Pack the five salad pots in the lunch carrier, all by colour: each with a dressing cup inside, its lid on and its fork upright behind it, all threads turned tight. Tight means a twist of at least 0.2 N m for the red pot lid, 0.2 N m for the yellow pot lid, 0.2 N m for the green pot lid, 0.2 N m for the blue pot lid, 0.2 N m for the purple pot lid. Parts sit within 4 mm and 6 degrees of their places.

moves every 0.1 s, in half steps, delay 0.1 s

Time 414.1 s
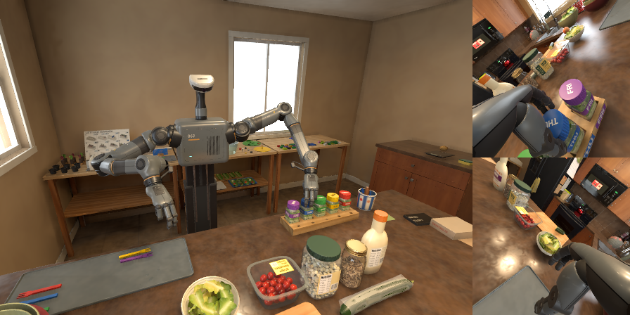C519 R436623437500600500561500421070t517503624i527590625m506590625r487540567e346593504 L593642510500600500511500599062t517494624i527415625m506415624r487460566e572541598

Li500505500m500505500
Lt500496500i500505500m500505500
Lt500496500i500505500m500505500
Lt500501500i500505500m500500501
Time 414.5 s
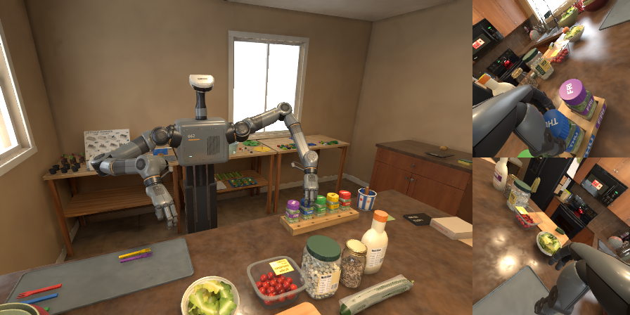C519 R436623437500600500561500421070t517503624i527590625m506590625r487540567e346593504 L593642509500600500511500599052t517490624i526422625m506421625r487460566e573541598

Lt500500499i500501500
Lt500491499i500503499m500504499r500500499
Lt501482498i500506499m500508498r500500497
Lt501478497i499510498m500511497
L500498500500504500500i499510499r500500497
L500498500500524500500t502478497i499512498m500512497r500500497
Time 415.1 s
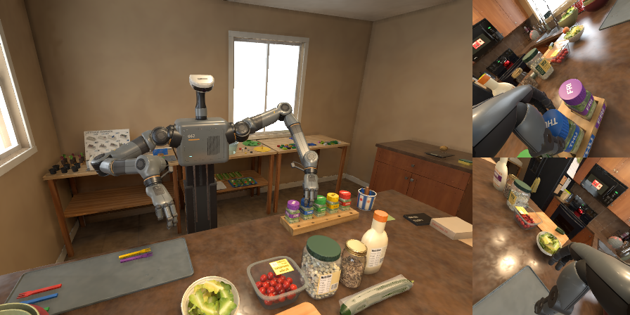C519 R436623437500600500561500421070t517503624i527590625m506590625r487540567e346593504 L593642510500600500512500599049t517488623i526423624m506421625r487460563e573541598

L500498500500550500500
L500500500501578498500r500500497
L500500500499596497500
L500500500500604500500i499511499r500499497
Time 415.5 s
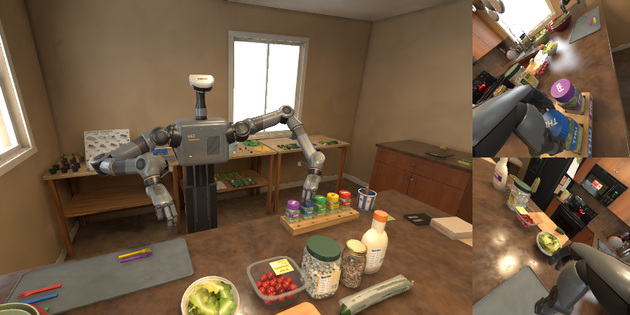C519 R436623437500600500561500421070t517503624i527590625m506590625r487540567e346593504 L593642510501600500552500585049t517488623i526424624m506422625r487460560e575545594

R498500499 L501500498500608500500
L501500498501608498500
L501502498501606498500t500478497i499511498r500499499
L501502498501606498500
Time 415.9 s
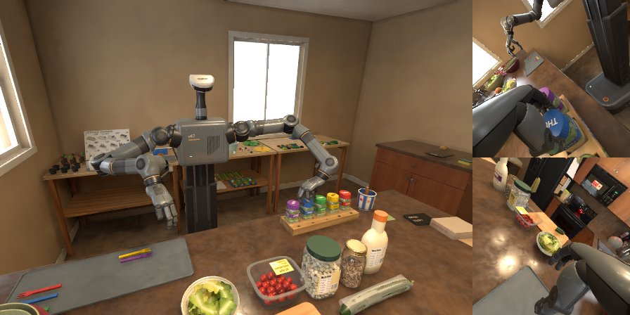C519 R436623437500600500561500421070t517503624i527590625m506590625r487540567e346593504 L593642510500600499597500524049t518488623i526424625m506422625r487459558e580557582

L499502497502606496500
L500502496502606496500
Re500502500 L500502496502608496500e494506439
L500504494502608496500
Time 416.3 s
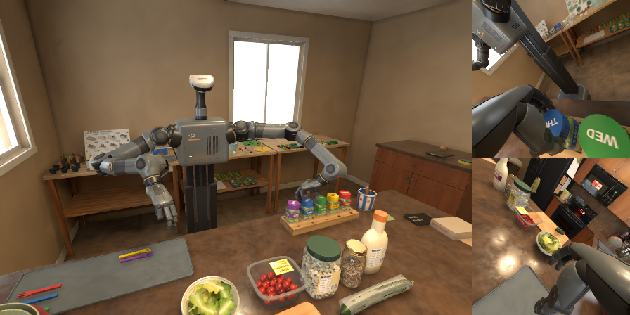C519 R436623437500600500561500421070t517503624i527590625m506590625r487540567e346593504 L594642510500600499586500449049t518488623i526424624m506422624r487458557e582564568

L500504494502608496500
L498504495499608497500
L500504496499606497500t496478496m500510498r500499499
L498502495501592498500t492479496i499512498
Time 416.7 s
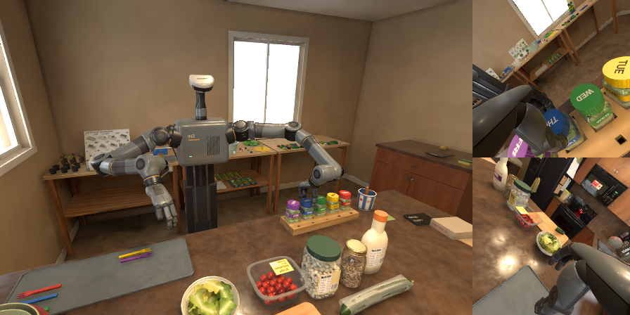C519 R436623437500600500561500421070t517503624i527590625m506590625r487540567e346593504 L594642510500600500526500403047t524487624i526423624m506423624r487458557e581563561

L494502493501572498500t488480496
L492504493500542500500t489483497i500508499m500513497
hold
Lt488486497m500514496
